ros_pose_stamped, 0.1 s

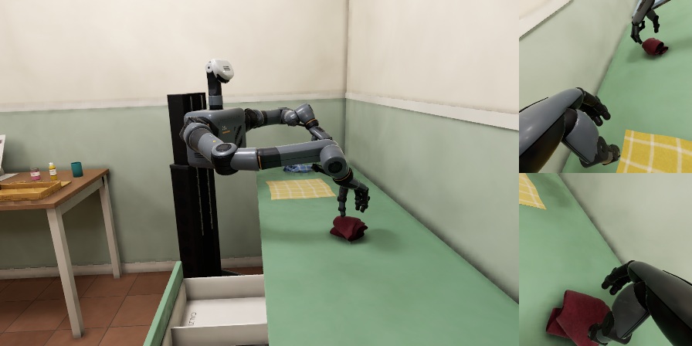R 717 -209 896, 1 1 -100, 52 86 1, 63, tips 17 7 123, 27 86 125, 6 87 124, -13 40 67. L 485 188 987, 0 0 -100, -96 28 0, 44, tips 17 -16 123, 26 -77 124, 6 -77 125, -13 -40 67. Base. Camera 947 -1328 1338, -44 86 -26, 89 45 -4
right_pose: {position: {x: 0.7166, y: -0.2093, z: 0.8961}, orientation: {x: 0.269, y: 0.963, z: 0.006, w: 0.002}}
right_gripper: {position: 0.0631}
right_thumb: {thumb_x: 0.0170, thumb_y: 0.0069, thumb_z: 0.1232}
right_index: {index_x: 0.0272, index_y: 0.0864, index_z: 0.1247}
right_middle: {middle_x: 0.0056, middle_y: 0.0865, middle_z: 0.1244}
right_ring: {ring_x: -0.0131, ring_y: 0.0399, ring_z: 0.0667}
left_pose: {position: {x: 0.4855, y: 0.1882, z: 0.9874}, orientation: {x: -0.599, y: 0.801, z: 0.001, w: 0.002}}
left_gripper: {position: 0.0440}
left_thumb: {thumb_x: 0.0167, thumb_y: -0.0164, thumb_z: 0.1235}
left_index: {index_x: 0.0263, index_y: -0.0769, index_z: 0.1243}
left_middle: {middle_x: 0.0056, middle_y: -0.0769, middle_z: 0.1246}
left_ring: {ring_x: -0.0131, ring_y: -0.0399, ring_z: 0.0668}
base: {forward: 0.0000, left: 0.0000, turn_left: 0.000}

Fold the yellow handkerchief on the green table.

right_pose: {position: {x: 0.7082, y: -0.2020, z: 0.9179}, orientation: {x: 0.302, y: 0.953, z: 0.003, w: -0.001}}
right_gripper: {position: 0.0512}
right_thumb: {thumb_x: 0.0170, thumb_y: 0.0130, thumb_z: 0.1232}
right_index: {index_x: 0.0272, index_y: 0.0814, index_z: 0.1247}
right_middle: {middle_x: 0.0056, middle_y: 0.0815, middle_z: 0.1244}
right_ring: {ring_x: -0.0132, ring_y: 0.0403, ring_z: 0.0662}
left_pose: {position: {x: 0.4855, y: 0.1881, z: 0.9872}, orientation: {x: -0.599, y: 0.801, z: 0.001, w: 0.002}}
left_gripper: {position: 0.0441}
left_thumb: {thumb_x: 0.0170, thumb_y: -0.0160, thumb_z: 0.1235}
left_index: {index_x: 0.0260, index_y: -0.0770, index_z: 0.1243}
left_middle: {middle_x: 0.0056, middle_y: -0.0768, middle_z: 0.1246}
left_ring: {ring_x: -0.0134, ring_y: -0.0399, ring_z: 0.0670}
